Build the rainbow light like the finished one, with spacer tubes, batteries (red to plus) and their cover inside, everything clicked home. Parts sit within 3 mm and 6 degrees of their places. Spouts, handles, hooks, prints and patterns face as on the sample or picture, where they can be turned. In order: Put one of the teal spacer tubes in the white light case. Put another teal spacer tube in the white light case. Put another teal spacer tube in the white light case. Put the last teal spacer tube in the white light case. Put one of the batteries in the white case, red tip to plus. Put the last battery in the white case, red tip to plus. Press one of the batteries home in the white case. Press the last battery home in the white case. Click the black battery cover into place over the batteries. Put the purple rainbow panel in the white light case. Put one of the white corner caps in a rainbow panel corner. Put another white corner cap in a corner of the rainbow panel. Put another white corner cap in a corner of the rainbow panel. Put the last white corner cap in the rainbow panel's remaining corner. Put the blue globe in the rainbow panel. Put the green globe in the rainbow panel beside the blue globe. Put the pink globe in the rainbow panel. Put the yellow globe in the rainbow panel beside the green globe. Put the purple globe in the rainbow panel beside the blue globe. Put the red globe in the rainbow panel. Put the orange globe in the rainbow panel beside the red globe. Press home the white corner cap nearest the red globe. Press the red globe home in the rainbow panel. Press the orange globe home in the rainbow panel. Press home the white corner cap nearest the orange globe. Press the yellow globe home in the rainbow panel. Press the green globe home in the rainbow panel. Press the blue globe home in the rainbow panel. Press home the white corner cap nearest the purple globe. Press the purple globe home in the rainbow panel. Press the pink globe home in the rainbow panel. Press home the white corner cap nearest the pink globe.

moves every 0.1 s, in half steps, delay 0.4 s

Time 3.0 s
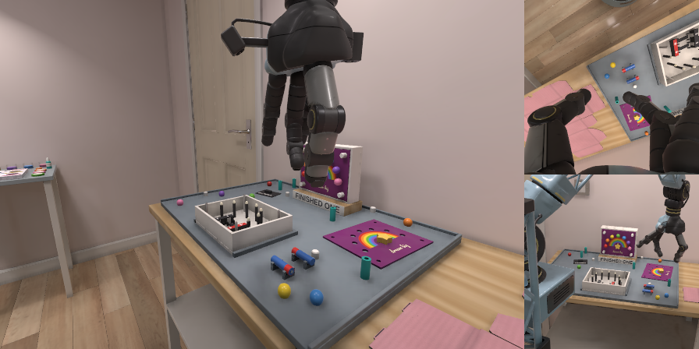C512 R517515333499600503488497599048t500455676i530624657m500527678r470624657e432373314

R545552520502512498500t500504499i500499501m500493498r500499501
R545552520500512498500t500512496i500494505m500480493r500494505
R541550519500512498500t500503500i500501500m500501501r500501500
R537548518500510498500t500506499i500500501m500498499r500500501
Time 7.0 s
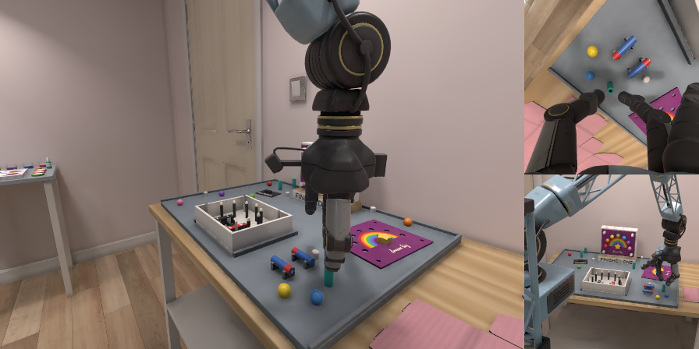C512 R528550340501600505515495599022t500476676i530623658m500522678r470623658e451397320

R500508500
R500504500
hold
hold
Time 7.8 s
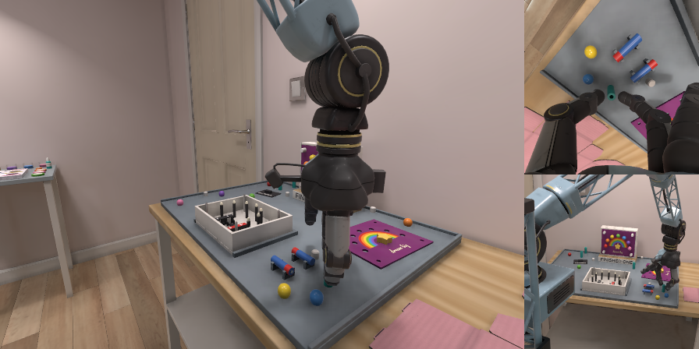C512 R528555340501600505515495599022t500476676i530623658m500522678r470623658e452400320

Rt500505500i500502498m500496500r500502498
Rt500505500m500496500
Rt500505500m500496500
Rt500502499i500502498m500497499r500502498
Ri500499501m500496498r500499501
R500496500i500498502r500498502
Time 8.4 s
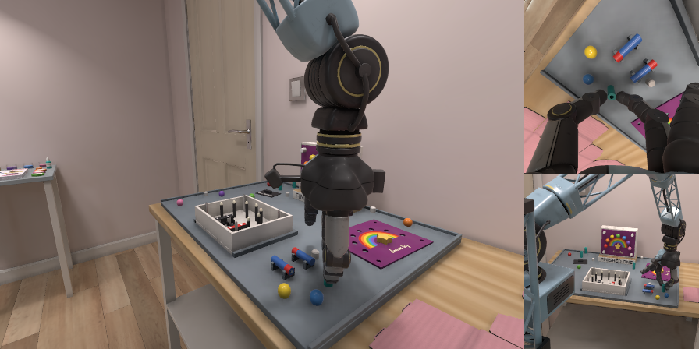C512 R528555340501600505515495599013t500481676i530622659m500518678r470622659e452400320

R500488500t500504499i500497502m500494499r500497502
R497476505i500497502m500495499r500497502
R492462517
R486452536i500495504r500495504
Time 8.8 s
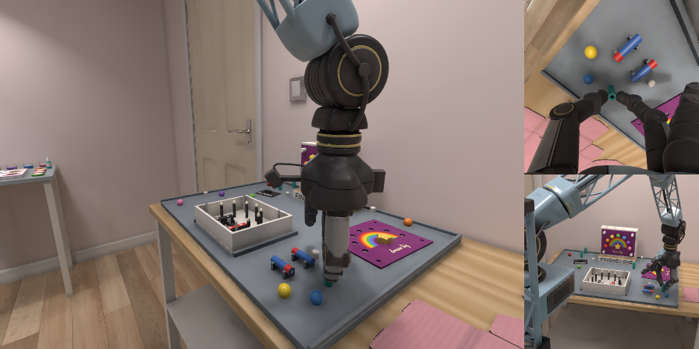C512 R528555340501600505515495599012t500482676i530621661m500517678r470621661e452400320

R477452560i500494504r500494504
R467456585
R461460602
R457464612
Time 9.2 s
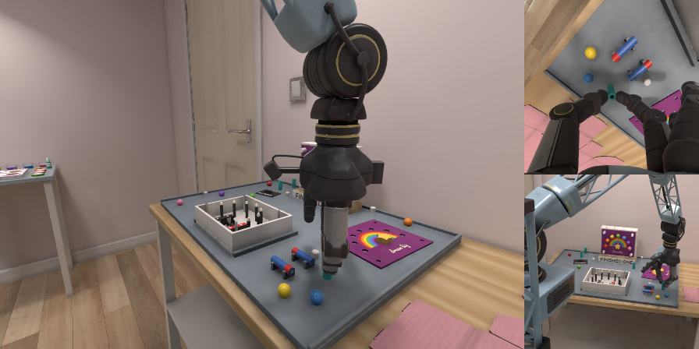C512 R527549342501600505515494599011t500482676i530617663m500517678r470617663e449394321

R455470613
R459480606
R464486592
R471496576
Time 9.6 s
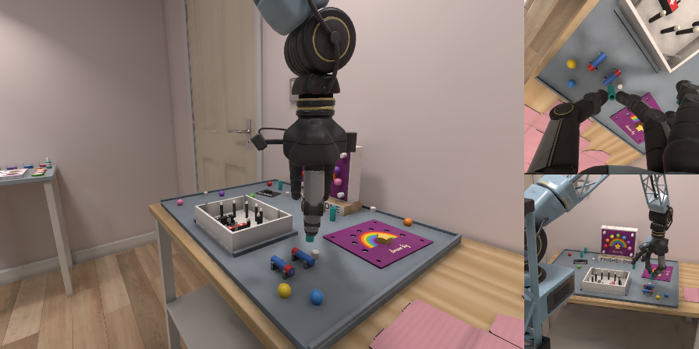C512 R520540360501600505515495599011t500482676i530611667m500517678r470611667e444386333

R479502557
R486508538
R492510519
R496508507
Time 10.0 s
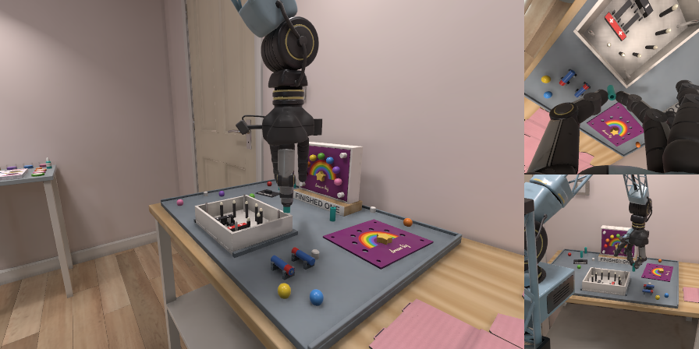C512 R513537378501600505516495599011t500482676i530611667m500517678r470611667e441383342

hold
hold
hold
hold
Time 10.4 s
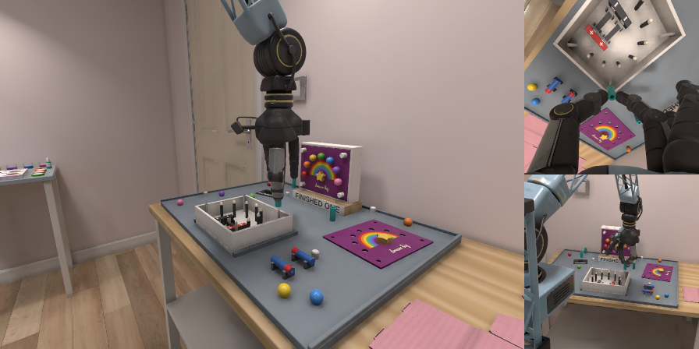C512 R509538387501600505516495599011t500482676i530611667m500517678r470611667e440383348

hold
R502506498
R502512498
R502520498
R502524498
R502526498
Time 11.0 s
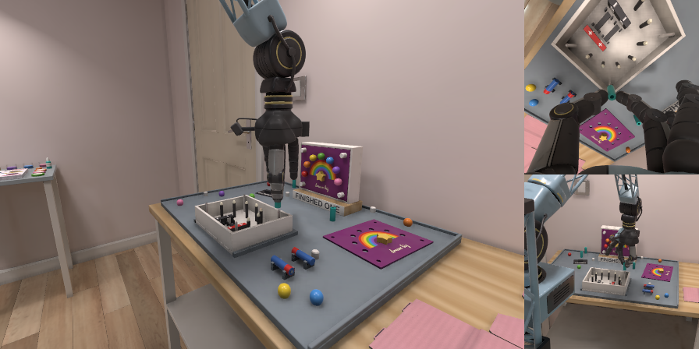C512 R509538387501600505515495599011t500482676i530611667m500517678r470611667e441384348

R500526500
R500524500
R500518500
R500510500
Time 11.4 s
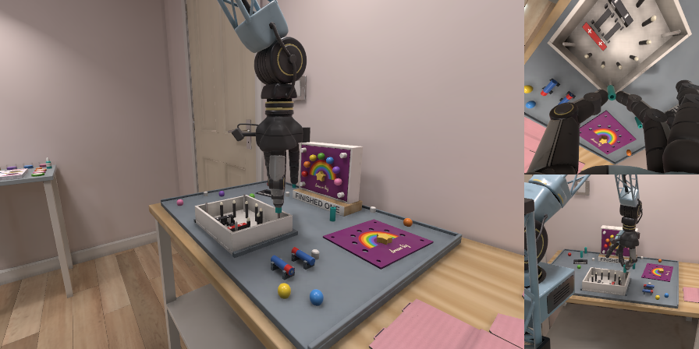C512 R510543387501600505515495599011t500482676i530611667m500517678r470611667e443387348

R500504500
hold
hold
Rt500502499m500497499
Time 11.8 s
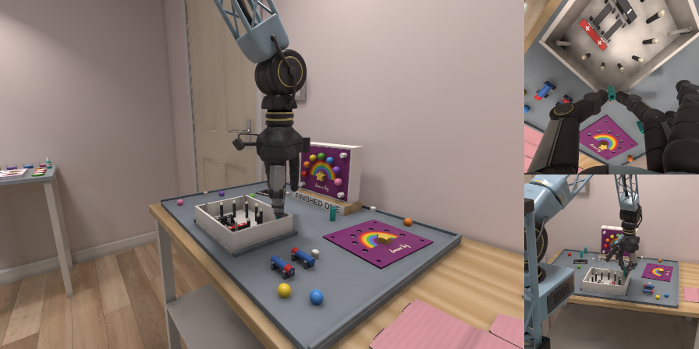C512 R510547387501600505515495599011t500482676i530611667m500517678r470611667e444389349

Rt500499500m500499500
Rm500501500
Rt500499500
Rt500499500m500501500
Rt500499500m500502500
Rt500495500i500501499m500505500r500501499
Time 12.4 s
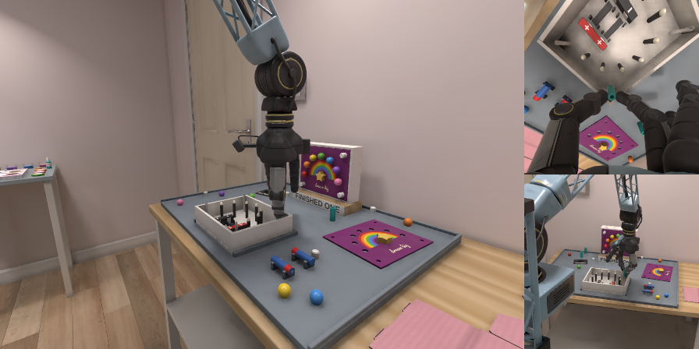C512 R510547387501600505515495599013t500481676i530611667m500517679r470611667e444389349

Ri500507495r500507495
Ri500510493m500502500r500510493
Ri500509493r500509493
Ri500506495r500506495
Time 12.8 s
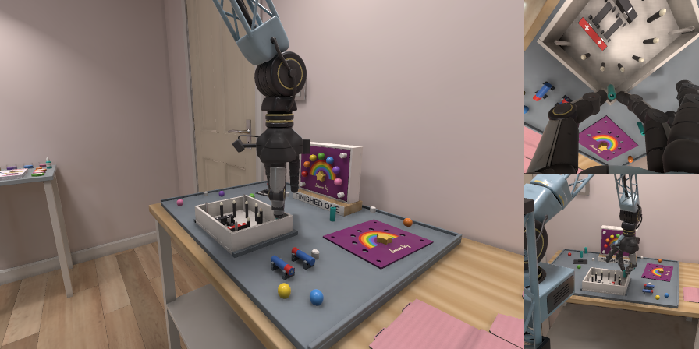C512 R510547387501600505515495599017t500479676i530611667m500520679r470611667e444389349

Ri500504496r500504496
R500496500
R500490500
R494482507500498500500i500501499r500501499
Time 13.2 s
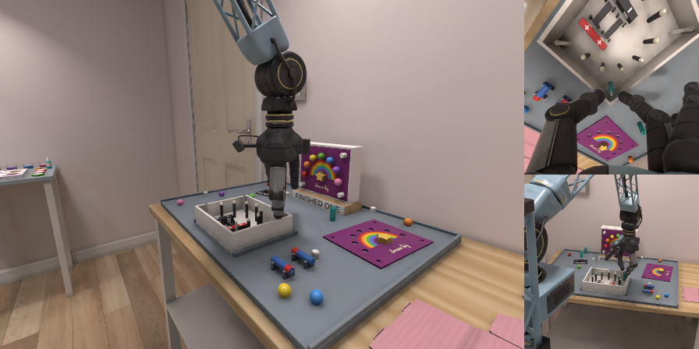C512 R510547387501600505515495599023t500476676i530621660m500522679r470621660e444389349

R487480522500496500500
R478480544500490500500i500501500r500501500
R473482566500486500500
R473484588500482500500
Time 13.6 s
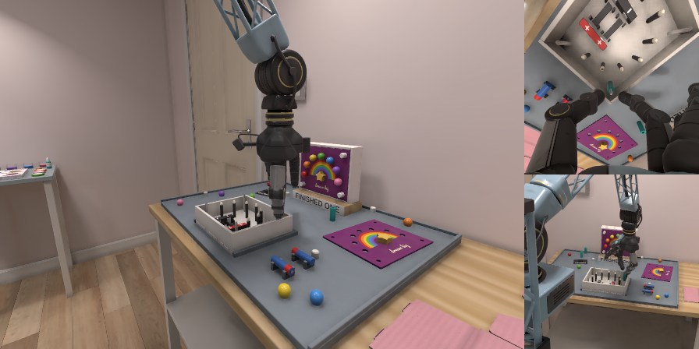C512 R510546387501600505515495599023t500476676i530624657m500522679r470624657e444388349

R477484606500480500500
R483484615500478500500
R493486619500478500500
R498490620500480500500
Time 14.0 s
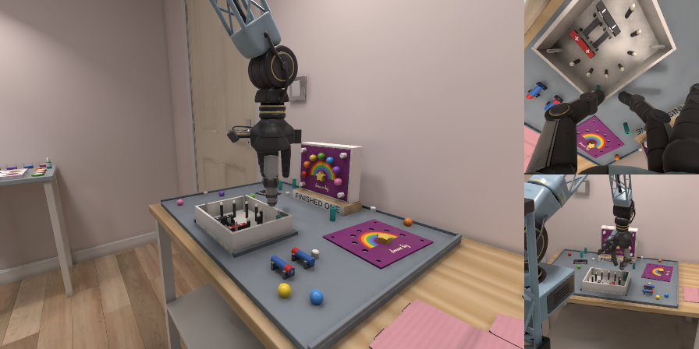C512 R505542399501600506506494600023t500476676i530625656m500522679r470625656e441386355

R506492622500480500500
R513494621500482500500
R517498620502482500500
R521502619502482500500
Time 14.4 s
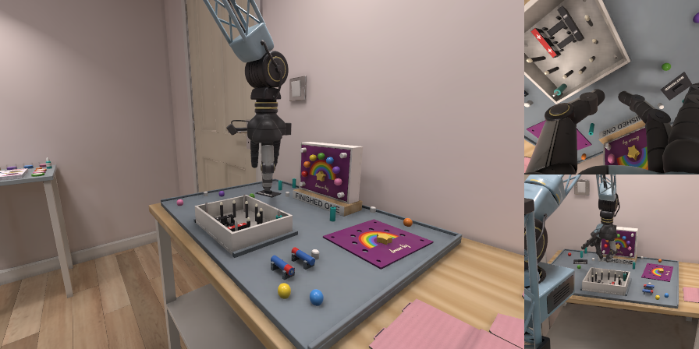C512 R503539423500600505491495599023t500476676i530625657m500522679r470625657e440390366

R526506616500482498500
R528510615500484498500
R531516613502486498500
R532522599502488498500
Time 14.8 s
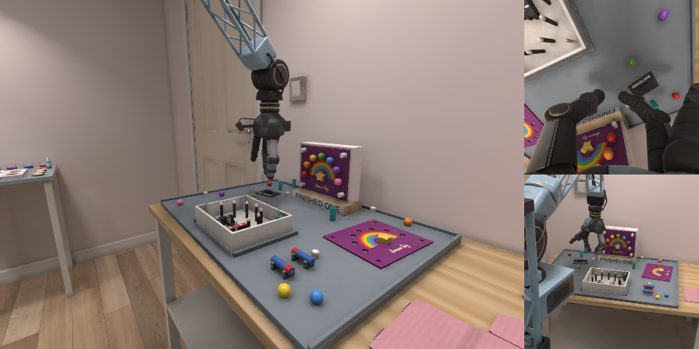C512 R506538447498600505478495597023t500476676i530625657m500522679r470625657e441401379

R529530582500490498500
R524532560500492498500
R515534542
R512528521502498498500
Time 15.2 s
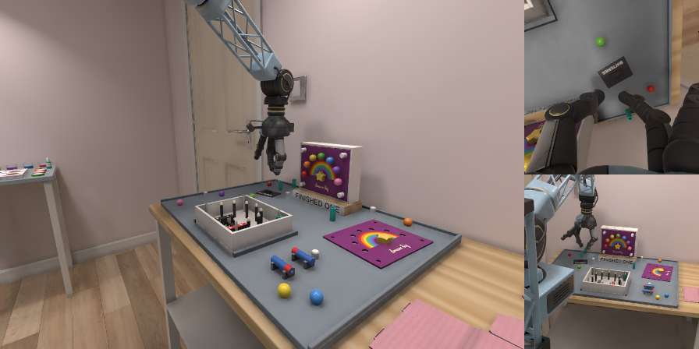C512 R512541470497600505468495595023t500476676i530625657m500522679r470625657e442420392

R504520509
R502510502
R500504500
hold
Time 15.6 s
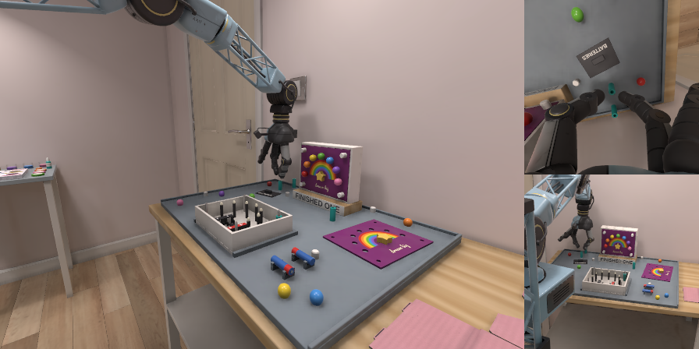C512 R516548480497600505464495593023t500476676i530625657m500522679r470625657e442437400

hold
hold
hold
R502506500
R504514501
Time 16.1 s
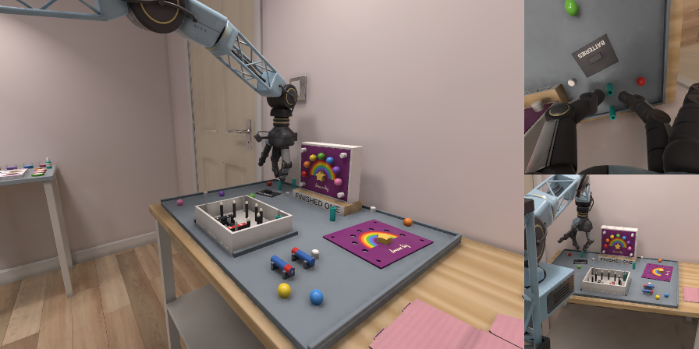C512 R516549480498600505464494593023t500476676i530625657m500522679r470625657e442438400

R504522501
R504522501
R502518500
R500514500
R498508500
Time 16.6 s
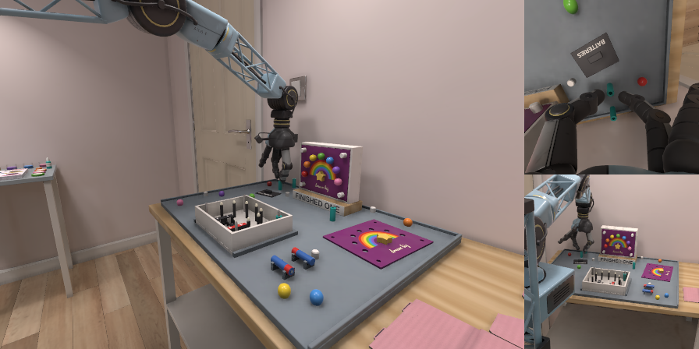C512 R516552480498600505464494593023t500476676i530625657m500522679r470625657e442440400

R500504500
hold
R500500498
hold
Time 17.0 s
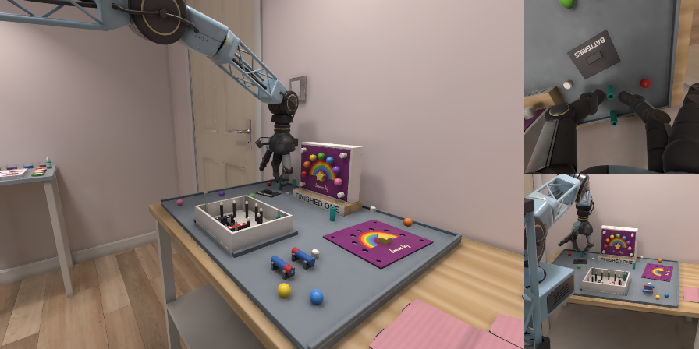C512 R517555480498600505464494593023t500476676i530625657m500522679r470625657e442443401

hold
R500500500
Rt500505500m500495500
Rt500506500m500494500
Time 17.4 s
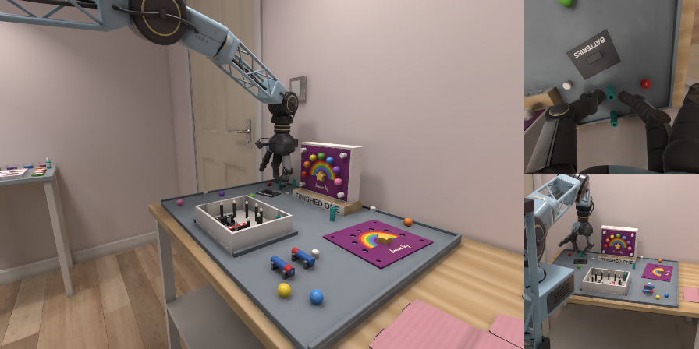C512 R517555480498600505464494593023t500476676i530625657m500522679r470625657e442443400

Rt500506499m500494499
Rt500506499m500494499
Rt500501499m500499499
Rt500503499i500498502m500495498r500498502
R500496500i500496504r500496504
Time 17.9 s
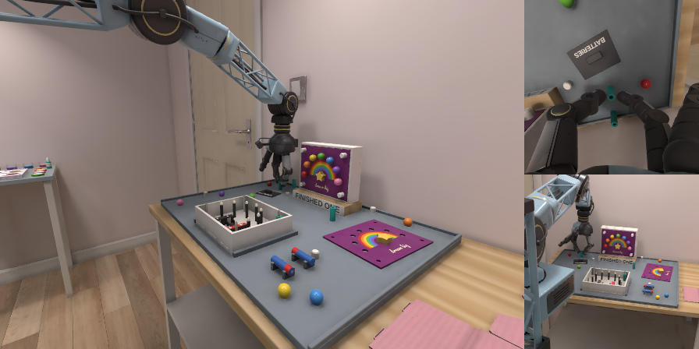C512 R517555480498600505464494593014t500480676i530625657m500518679r470625657e442443400

R500488500i500494505r500494505
R497476495500496500500i500495504r500495504
R495464487500494500500i500496503r500496503
R486456468500486500500i500495504r500495504
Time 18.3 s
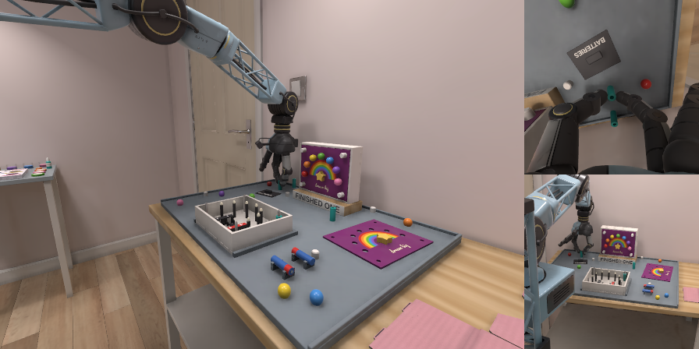C512 R517555480498600505464494593012t500481676i530624658m500516678r470624658e442443400

R477454448500476500500
R464456429500466500500i500496503r500496503
R458458411500458502500
R452460400500452502500
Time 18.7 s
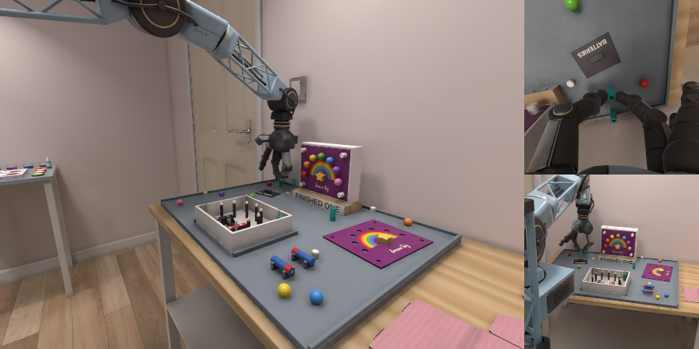C512 R516550479498600505462494592011t500481676i530618663m500516678r470617663e443434398

R451464393500448502500
R450468393500448502500
R448474392500448502500
R448478391498448502500i500499500r500499500
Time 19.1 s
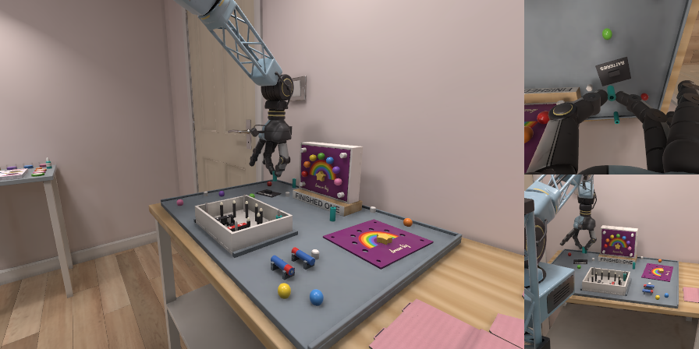C512 R509541463497600505440495579011t500481676i530613667m500516678r470613667e444412383

R450484393498450502500
R453492404500454502500i500498501r500498501
R461502416500460502500
R469510434500468502500
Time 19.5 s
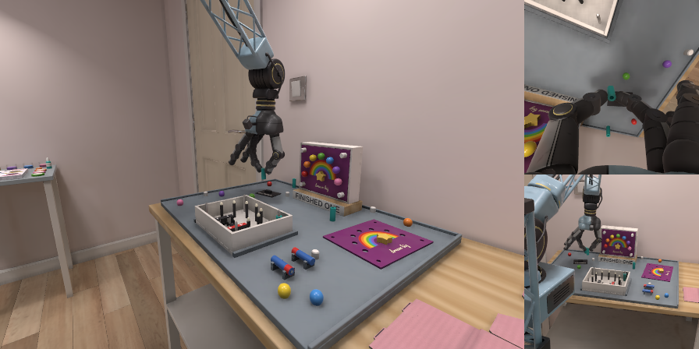C512 R498535441496600504415495552011t500481676i530613667m500516678r470613667e443394366

R479518455498478502500
R487522475498486502500
R494518489
R499510496
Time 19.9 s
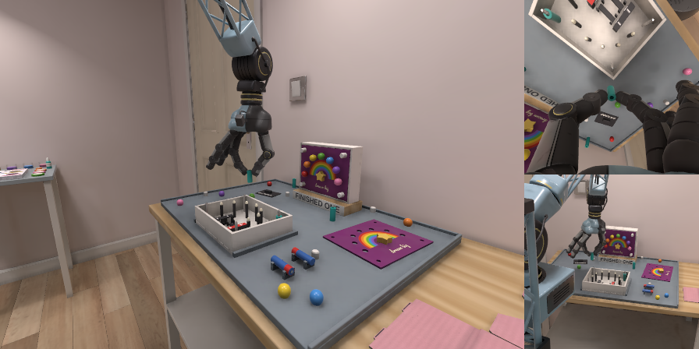C512 R489534423496600502403495524011t500481676i530611668m500516678r470611668e441386353

hold
R500500500
hold
hold
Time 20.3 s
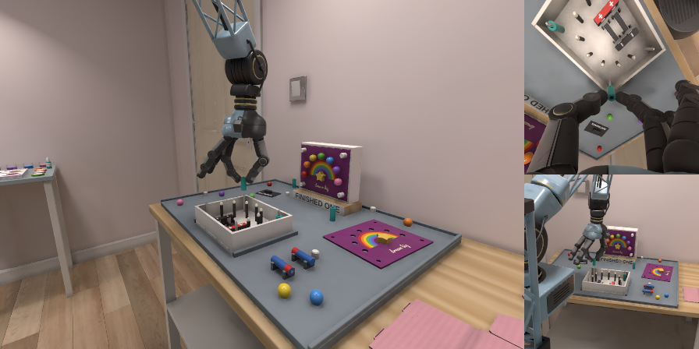C512 R487538418495600501401495515011t500481676i530610668m500516678r470610668e442387351

hold
R500506500
R502512502
R502522502
R500526500
R498530498
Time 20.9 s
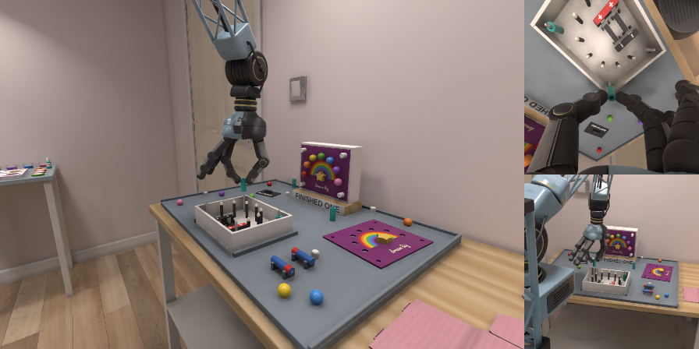C512 R487538418495600501401495515011t500481676i530610668m500516678r470610668e443387351

R500528498
R502524500
R500518502
R498512500
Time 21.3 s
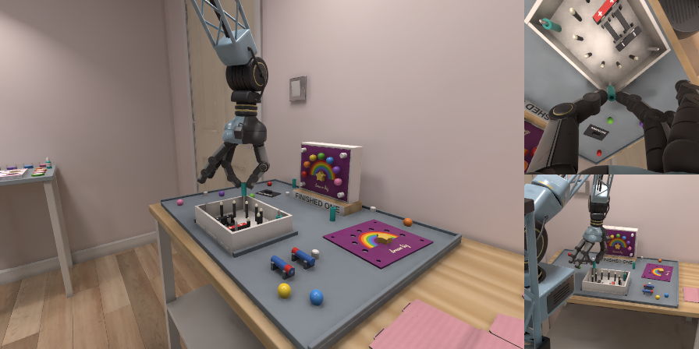C512 R487543418495600500401495515011t500481676i530610668m500516678r470610668e444391353

hold
R500502500
hold
hold
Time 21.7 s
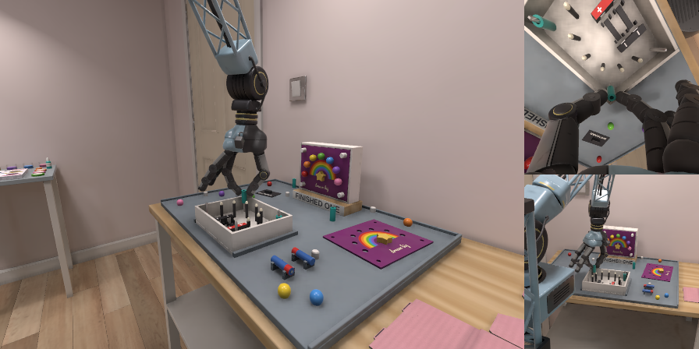C512 R487547418495600501401495515011t500481676i530610668m500516678r470610668e446393354

R500500500t500501499m500498499
Rt500499500m500499500
Rm500501500
Rt500499500
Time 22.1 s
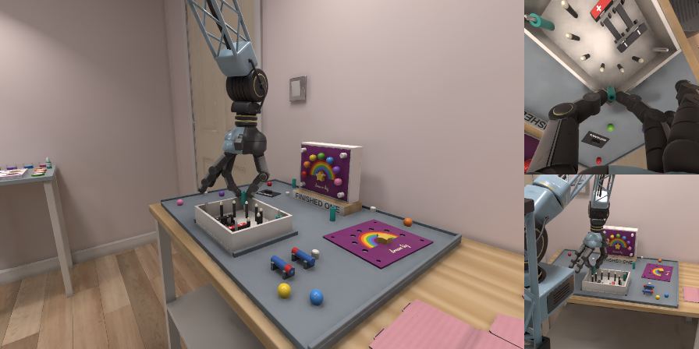C512 R487548418495600501401495515011t500482676i530610668m500516678r470610668e446393354

Rt500499500m500501500
Rt500498500m500502500
Rt500495500m500504500
Rt500494500
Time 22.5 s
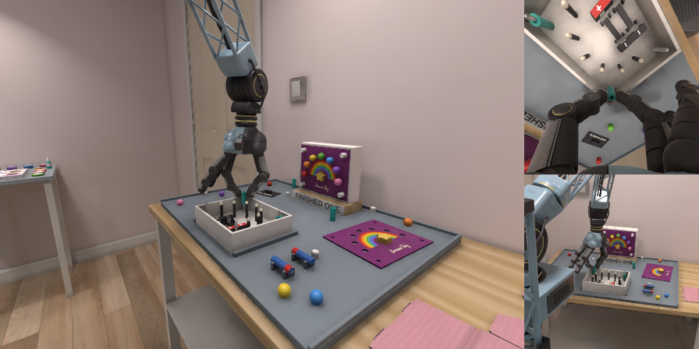C512 R487548418495600501401495515013t500481676i530610668m500517678r470610668e446393354

hold
Rt500496500
R500496500
R500488500
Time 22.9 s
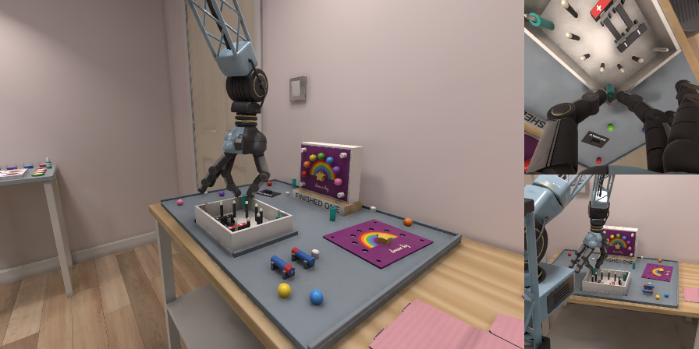C512 R487548418495600501401495515018t500478676i530610668m500520678r470610668e446393354

R509484498502500500500t500500501i500504497r500504497
R526482493502502500500t500502500i500509494r500509494
R550486488504504501500i500511492r500511492
R571488485506504499500i500509493r500509493
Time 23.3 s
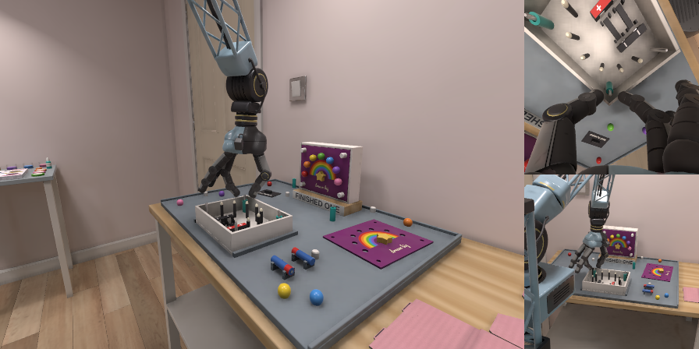C512 R487547418495600501401495515024t500474676i530610668m500521678r470610668e445393354

R591490479509506498500
R606490476509506498500i500503497r500503497
R614494474511508498500i500502498r500502498
R619496472511508496500
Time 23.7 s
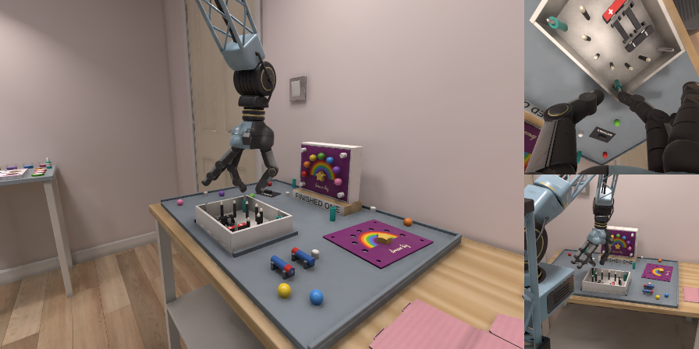C512 R494544416495600503402494517023t500475676i530620661m500521678r470620661e446393351

R619500472511508496500
R614502476509508496500
R603512477509508496500
R588516482507506495500
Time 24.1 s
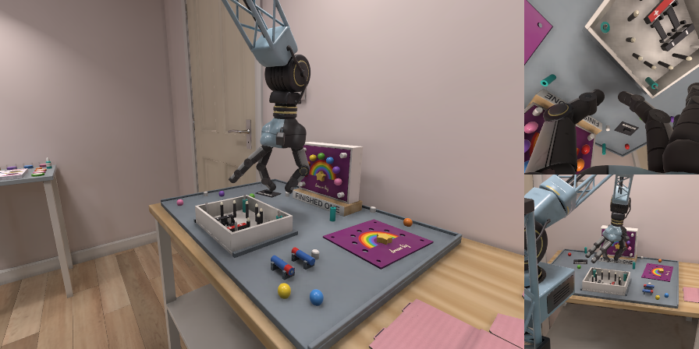C512 R518542411496599510403494522023t500475676i530624657m500521678r470624657e454404341

R567522486505504497500
R545526491505502497500
R524526495
R511516496
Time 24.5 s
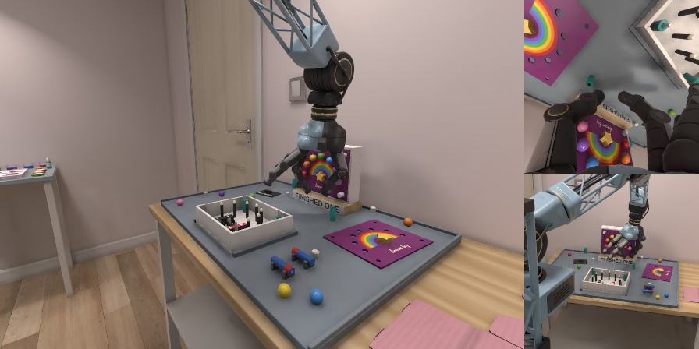C512 R540544407498599516404494526023t500475676i530624657m500521678r470624657e460418337

R502508498
R500504500
hold
hold
